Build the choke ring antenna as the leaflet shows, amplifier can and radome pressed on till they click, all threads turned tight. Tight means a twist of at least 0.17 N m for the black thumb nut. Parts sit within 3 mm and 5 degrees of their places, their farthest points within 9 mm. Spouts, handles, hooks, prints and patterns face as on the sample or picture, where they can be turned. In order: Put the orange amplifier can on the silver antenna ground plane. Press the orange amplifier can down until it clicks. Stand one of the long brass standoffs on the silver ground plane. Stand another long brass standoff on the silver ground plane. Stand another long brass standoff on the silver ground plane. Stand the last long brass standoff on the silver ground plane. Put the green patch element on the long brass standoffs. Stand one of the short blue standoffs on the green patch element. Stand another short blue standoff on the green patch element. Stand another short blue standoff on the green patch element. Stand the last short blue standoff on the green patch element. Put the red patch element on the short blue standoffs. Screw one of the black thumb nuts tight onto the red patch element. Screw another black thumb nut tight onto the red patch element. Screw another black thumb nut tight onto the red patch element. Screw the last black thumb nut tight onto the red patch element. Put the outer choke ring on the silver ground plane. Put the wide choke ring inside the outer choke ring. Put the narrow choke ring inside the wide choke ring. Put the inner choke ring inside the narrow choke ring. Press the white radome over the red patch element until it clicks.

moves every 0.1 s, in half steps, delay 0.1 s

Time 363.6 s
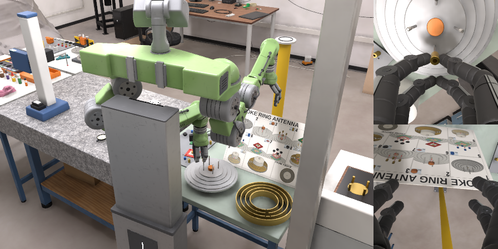C530 R586697646500600500412500547100t518442646i518558647m482558647r482442647e549660583 L507749602500600500519500402008t518511647i518486646m482495646r482507646e434701582

L498542500
L498546500
L499544498
L499536498
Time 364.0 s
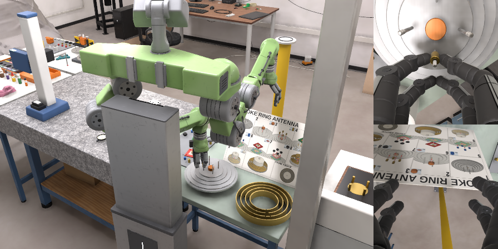C530 R586697646500600500412500547100t518442646i518558647m482558647r482442647e549660583 L507758602499600500519500402008t518511647i518486646m482495646r482507646e434705582

L500520498
hold
hold
hold
Lt500498499i500504499m500503499r500497499
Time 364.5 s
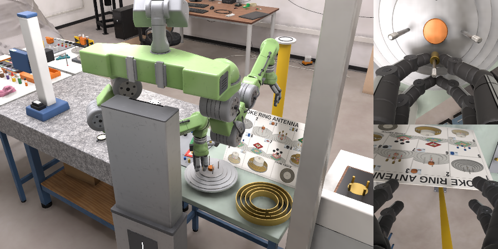C530 R586697646500600500412500547100t518442646i518558647m482558647r482442647e549660583 L507762602500600500519500402008t518510646i518486646m482495646r482507646e433707582

Lt500499500i500501500m500501500r500499500
Lt500501500i500499500m500499500r500501500
Lt500502500i500498500m500498500r500502500
Lt500502500i500498500m500497500r500503500
Lt500503500i500497500m500497500r500503500
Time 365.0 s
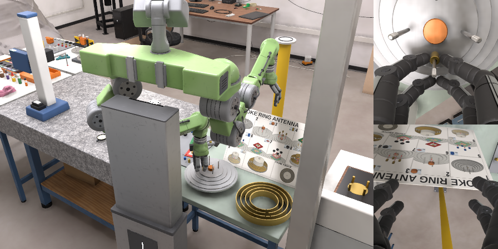C530 R586697646500600500412500547100t518442646i518558647m482558647r482442647e549660583 L507762602500600500519500402011t518512647i518485647m482493646r482509647e433707582

Lt500505500i500495500m500490500r500508500
Li500497500
Li500499500m500492500r500506500
Li500501500
